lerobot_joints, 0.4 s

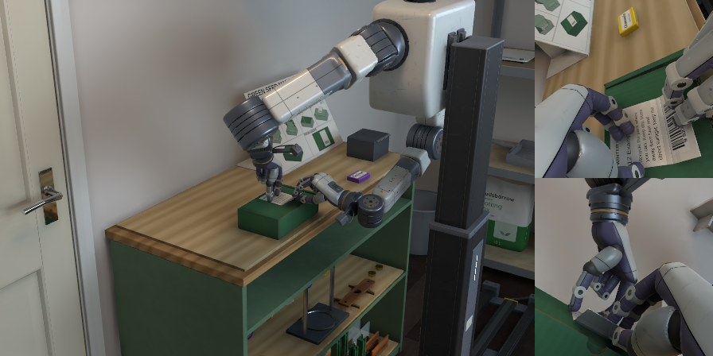R joints -1 -7 -84 66 -102 -88 110, 309 144 95, 88 0 -48, 48 -2 88, 0, tips 15 38 124, 24 51 125, 6 52 126, -10 43 56, -22 42 50. L joints 48 59 -89 113 64 -33 -16, 384 165 86, 0 4 -100, -33 94 4, 31, tips 15 -22 124, 23 -68 124, 6 -69 124, -10 -40 66, -21 -39 59. Torso joints 889. Base. Camera -677 1732 903, 52 -76 -38, -82 -57 0
{"right_j1.pos": -1.4, "right_j2.pos": -6.5, "right_j3.pos": -84.2, "right_j4.pos": 65.6, "right_j5.pos": -101.6, "right_j6.pos": -88.4, "right_j7.pos": 109.7, "right_grip.pos": 0, "right_thumb_x.pos": 14.7, "right_thumb_y.pos": 37.9, "right_thumb_z.pos": 124.4, "right_index_x.pos": 24.1, "right_index_y.pos": 50.7, "right_index_z.pos": 125.0, "right_middle_x.pos": 6.1, "right_middle_y.pos": 51.5, "right_middle_z.pos": 125.8, "right_ring_x.pos": -10.0, "right_ring_y.pos": 43.3, "right_ring_z.pos": 55.6, "right_little_x.pos": -22.0, "right_little_y.pos": 41.7, "right_little_z.pos": 50.5, "left_j1.pos": 47.6, "left_j2.pos": 59.3, "left_j3.pos": -89.4, "left_j4.pos": 112.9, "left_j5.pos": 63.6, "left_j6.pos": -32.7, "left_j7.pos": -16.5, "left_grip.pos": 32, "left_thumb_x.pos": 14.9, "left_thumb_y.pos": -22.5, "left_thumb_z.pos": 124.4, "left_index_x.pos": 23.2, "left_index_y.pos": -67.8, "left_index_z.pos": 124.3, "left_middle_x.pos": 6.2, "left_middle_y.pos": -68.7, "left_middle_z.pos": 124.1, "left_ring_x.pos": -9.9, "left_ring_y.pos": -40.1, "left_ring_z.pos": 65.8, "left_little_x.pos": -21.3, "left_little_y.pos": -39.0, "left_little_z.pos": 59.4, "t1.pos": 888.8, "forward.pos": 0.0, "left.pos": 0.0, "turn_left.pos": 0.0}

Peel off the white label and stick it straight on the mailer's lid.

{"right_j1.pos": -0.5, "right_j2.pos": -4.1, "right_j3.pos": -84.8, "right_j4.pos": 76.5, "right_j5.pos": -91.3, "right_j6.pos": -85.6, "right_j7.pos": 100.2, "right_grip.pos": 31, "right_thumb_x.pos": 15.0, "right_thumb_y.pos": 20.3, "right_thumb_z.pos": 124.2, "right_index_x.pos": 24.0, "right_index_y.pos": 66.5, "right_index_z.pos": 125.8, "right_middle_x.pos": 6.1, "right_middle_y.pos": 67.5, "right_middle_z.pos": 125.8, "right_ring_x.pos": -10.0, "right_ring_y.pos": 40.7, "right_ring_z.pos": 60.2, "right_little_x.pos": -21.6, "right_little_y.pos": 40.1, "right_little_z.pos": 55.1, "left_j1.pos": 47.4, "left_j2.pos": 58.6, "left_j3.pos": -89.8, "left_j4.pos": 111.8, "left_j5.pos": 63.5, "left_j6.pos": -33.4, "left_j7.pos": -16.5, "left_grip.pos": 42, "left_thumb_x.pos": 15.0, "left_thumb_y.pos": -22.4, "left_thumb_z.pos": 124.4, "left_index_x.pos": 25.3, "left_index_y.pos": -78.4, "left_index_z.pos": 127.3, "left_middle_x.pos": 6.8, "left_middle_y.pos": -77.4, "left_middle_z.pos": 128.2, "left_ring_x.pos": -9.8, "left_ring_y.pos": -40.1, "left_ring_z.pos": 65.4, "left_little_x.pos": -21.1, "left_little_y.pos": -39.2, "left_little_z.pos": 59.4, "t1.pos": 887.3, "forward.pos": 0.0, "left.pos": 0.1, "turn_left.pos": 0.0}
